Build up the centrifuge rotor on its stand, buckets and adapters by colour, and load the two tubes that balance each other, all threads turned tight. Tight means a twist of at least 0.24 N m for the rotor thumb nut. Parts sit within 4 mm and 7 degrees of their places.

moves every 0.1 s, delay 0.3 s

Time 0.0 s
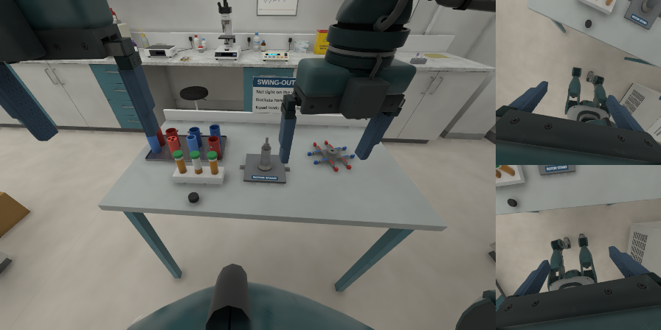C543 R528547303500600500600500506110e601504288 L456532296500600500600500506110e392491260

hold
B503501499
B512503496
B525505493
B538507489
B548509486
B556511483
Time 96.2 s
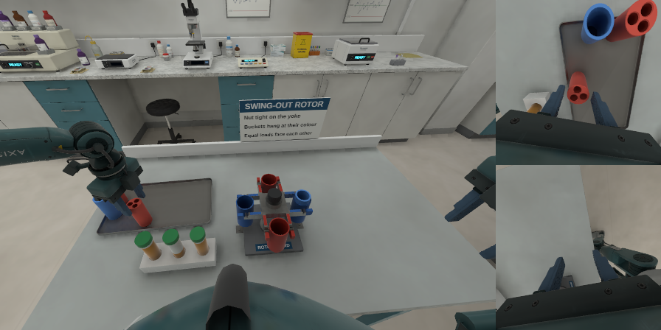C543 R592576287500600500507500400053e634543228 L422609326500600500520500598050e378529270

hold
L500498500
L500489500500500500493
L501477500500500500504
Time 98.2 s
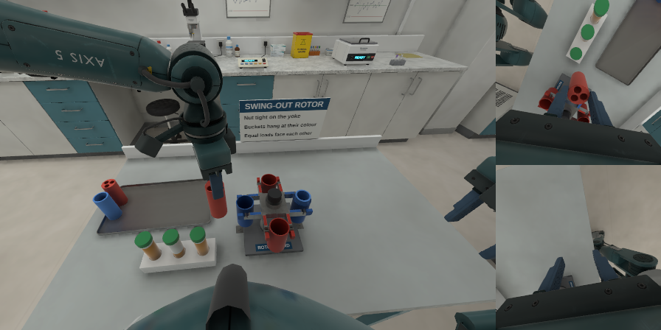C543 R592576287500600500507500400053e634543228 L487575310500600500459500591038e417501290

L539499491500489499500
L522499495500494499500
L508499498501497499500
hold
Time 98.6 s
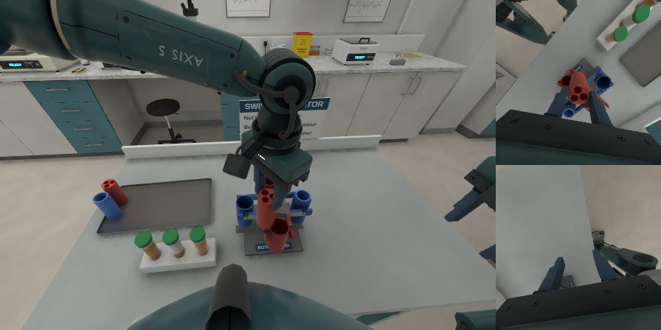C543 R592576287500600500507500400053e634543228 L510575304500600500440500580038e441499294

hold
hold
hold
hold
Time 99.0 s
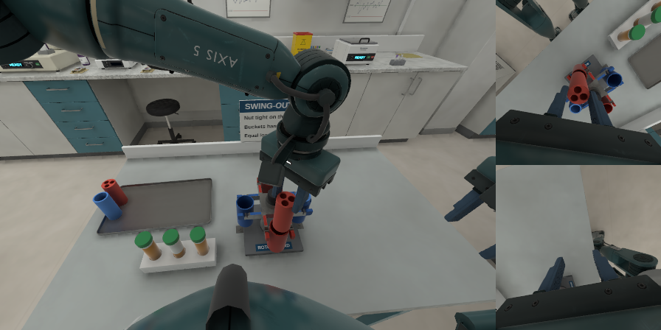C543 R592576287500600500507500400053e634543228 L519575302500600500433500575038e447498293

hold
L499501501
L498502502
L498503502
L499504501
L500506500
L500506499
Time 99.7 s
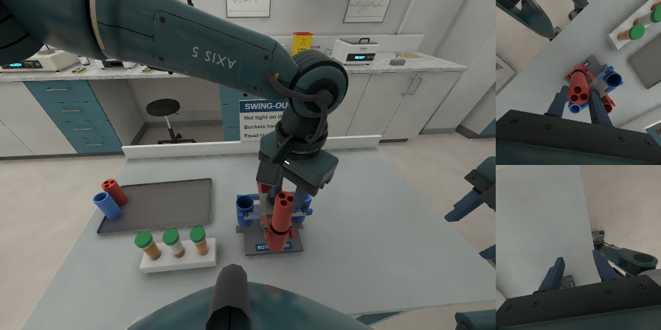C543 R592576287500600500507500400053e634543228 L518575303500600500433500575038e446499293

L500506499e503500500
L500504500e503499499
hold
hold
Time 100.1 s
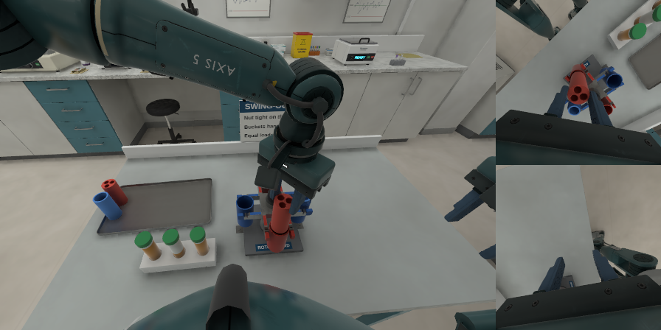C543 R592576287500600500507500400053e634543228 L518577303500600500433500575038e446500294

hold
L501508500
L501518500
L500529499
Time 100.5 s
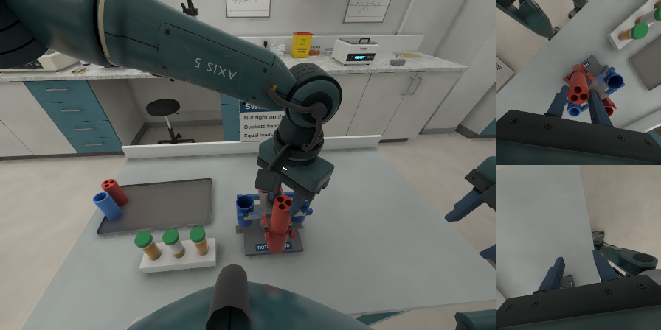C543 R592576287500600500507500400053e634543228 L518578303500600500433500575038e447499294

L500533500
L500531500
L500525500
L500517500
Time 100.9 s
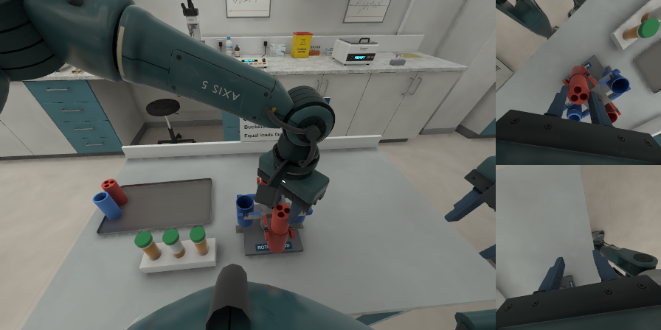C543 R592576287500600500507500400053e634543228 L518587303500600500433500575038e448502295

L500510500
L500504500
L500502500500500501510
L500500500500500501509
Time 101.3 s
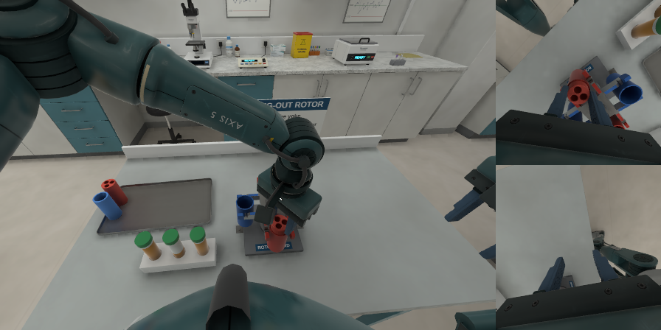C543 R592576287500600500507500400053e634543228 L518596303500600500433500575038e451507298

hold
hold
hold
hold
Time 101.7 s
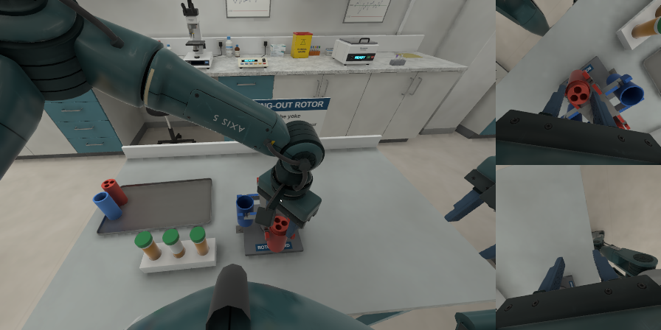C543 R592576287500600500507500400053e634543228 L518597303500600500433500575047e452508298

L500492500
L499485500
L493486501500499500500
L482494504500498500503
L464498509499497500500
L448500513499496500500e454493496
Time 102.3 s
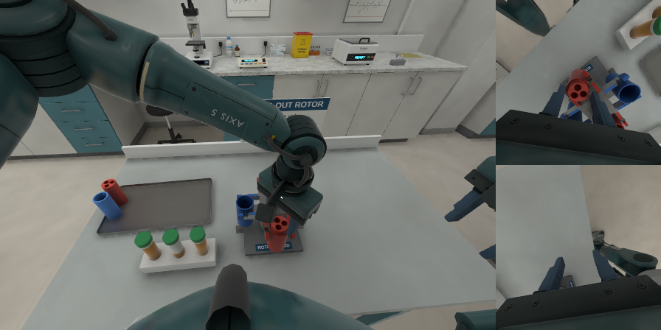C543 R592576287500600500507500400053e634543228 L518594303500600500433500575047e451506297

L438500514500495500500
L435500514500495500500
L435500515500495500500
L434500515500495500500
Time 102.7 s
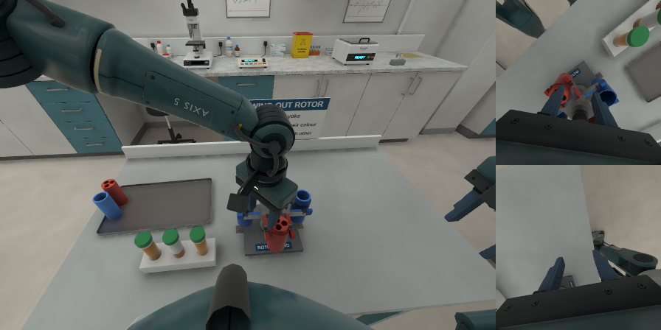C543 R592576287500600500507500400053e634543227 L505592306500600500430500572050e438504296

L435500515500495501500e449503477
L436501515500495501500e452507476
L436502515500494501500e450518475
L435504514500494500500e450528474
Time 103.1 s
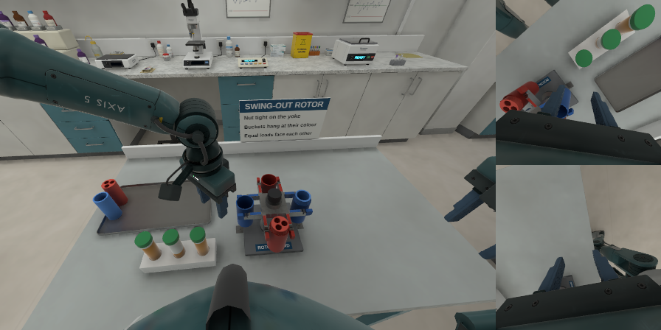C543 R592576287500600500507500400053e634543227 L481592312501600500426501567050e413504290

L434507515500495500500e454531472
L435509515500495501500e462532473
L435512515500495501500e469530474
L435513515500495501500
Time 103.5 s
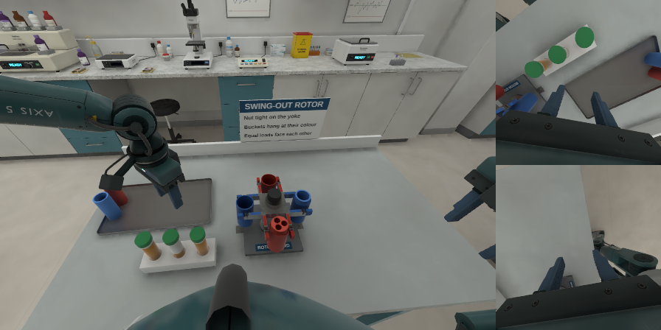C543 R592576287500600500507500400053e634543227 L450593319501600500420501560050e392511279

L434513516500494500500e481523479
L436512515500494500500
L441510514500495501500
L450508511500496501500
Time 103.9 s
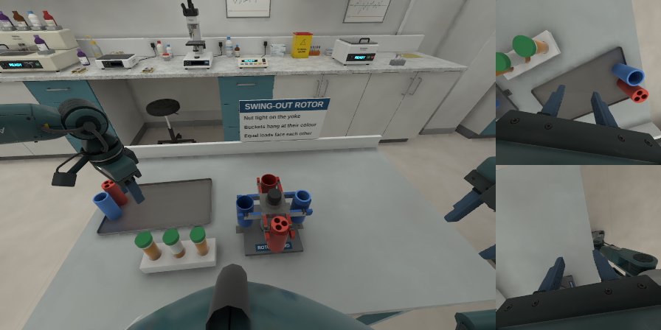C543 R592576287500600500507500400053e634543227 L423598325500600500416500554050e378523268

L469505507
L486503504
hold
hold
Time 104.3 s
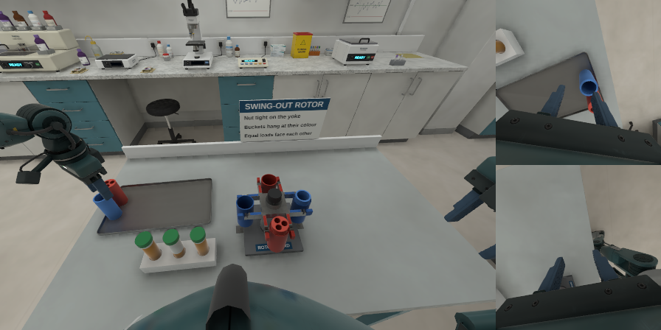C543 R592576287500600500507500400053e634543227 L401602330500600499413500548050e374529262

hold
hold
hold
L502505500
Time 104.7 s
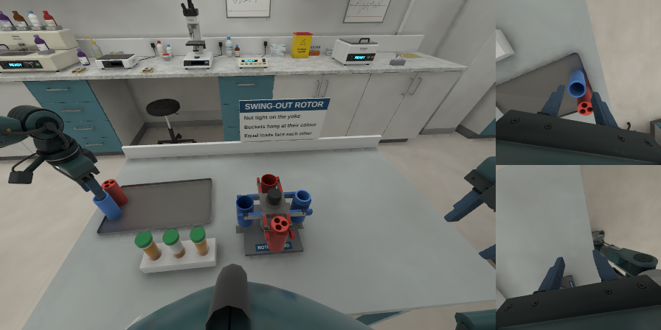C543 R592576287500600500507500400053e634543227 L395603332500600500412500547050e373530262

L503510500
L502514500
L501514500
L500511500
L500507500
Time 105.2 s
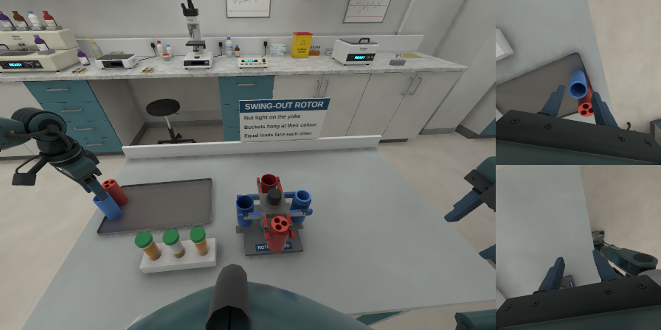C543 R592576287500600500507500400053e634543228 L395605332500600500412500547050e373530263

hold
hold
hold
L500500500500500500482
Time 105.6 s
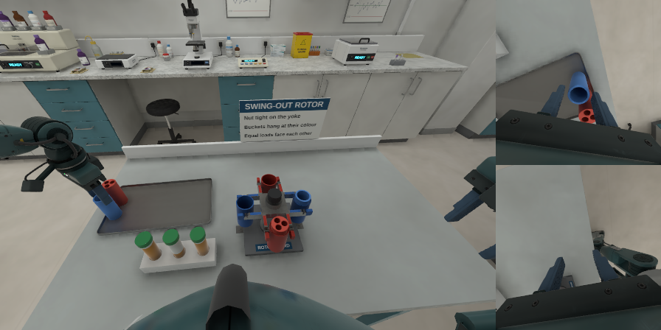C543 R592576287500600500507500400053e634543227 L396609332500600500412500547050e374532264

hold
hold
hold
hold
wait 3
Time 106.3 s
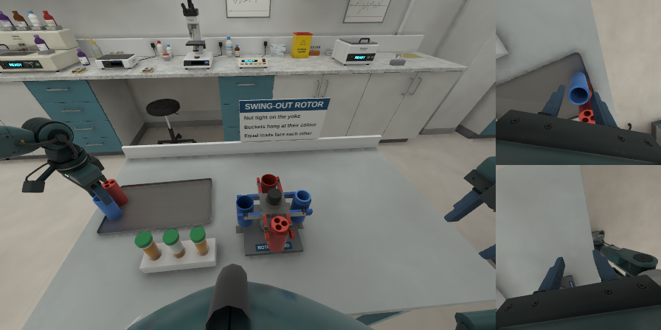C543 R592576287500600500507500400053e634543228 L396610332500600500412500547044e374532264

L500494500
L500483500500500500494
L502468500e499488494
L507455499e500483494
L520447498
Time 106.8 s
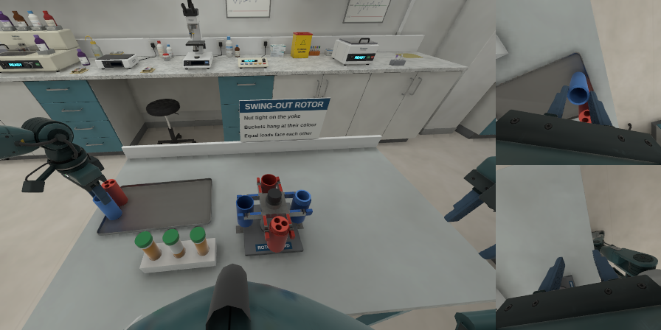C543 R592576287500600500507500400053e634543227 L396610332500600500412500547038e374532263

L538445496
L554451494
L563460493e516477517
L566475493e520478521
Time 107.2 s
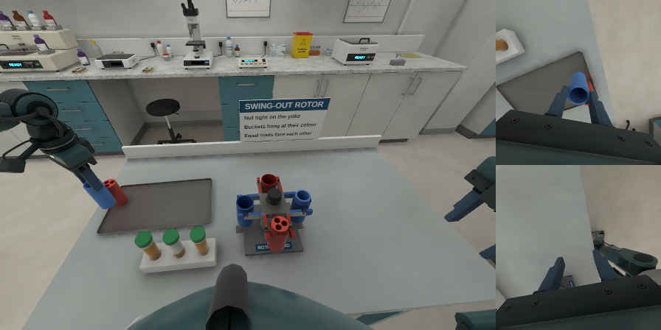C543 R592576287500600500507500400053e634543228 L399592332500600500412500547038e374526261

L567489493e523482525
L568498493e527485528
L567500493e530486529
L567501493e535487530
